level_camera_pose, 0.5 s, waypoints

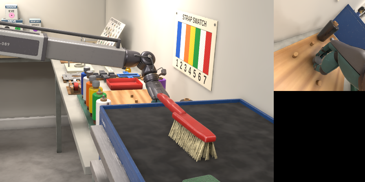R 120 563 1578, 0 100 0, 51 0 -86, 22, tips 15 26 122, 24 64 123, 7 63 123, -8 31 76, -17 32 68. Base. Camera 589, 1 28 96, 100 -4 0
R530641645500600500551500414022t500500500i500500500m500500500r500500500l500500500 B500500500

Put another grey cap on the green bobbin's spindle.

R518627639500600499542500409007t501517495i499492498m499489496r500498493l502499492
